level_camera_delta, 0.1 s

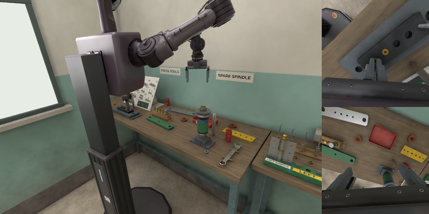R 206 242 1000, 0 100 0, 94 0 -34, 110. L -314 494 1273, -1 100 1, -2 -1 100, 4. Base. Camera 561, -3 37 93, 100 8 0

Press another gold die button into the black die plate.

R501500501500500500500 L499516499499500499503 B500500500
